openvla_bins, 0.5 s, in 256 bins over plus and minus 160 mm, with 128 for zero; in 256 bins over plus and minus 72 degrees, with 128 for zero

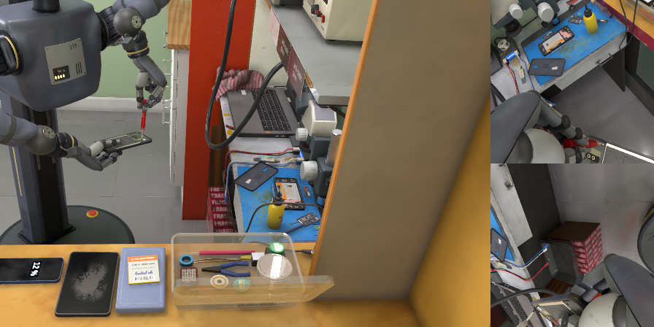R -352 -48 1449, 66 -43 62, 11 86 49, 2, tips 16 36 124, 21 53 125, 4 53 125, -11 49 119, -27 49 109. L -279 -161 1438, -37 85 36, -92 -30 -25, 0, tips 15 -40 125, 25 -52 126, 6 -49 124, -10 -42 59, -22 -40 53. Camera 1711, 10 -83 -55

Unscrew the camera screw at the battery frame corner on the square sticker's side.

128 128 128 128 128 128 0 128 128 128 128 128 128 128 128 128 128 128 128 128 128 128 129 122 123 128 128 128 0 128 128 128 128 128 128 128 128 128 128 128 128 128 128 128
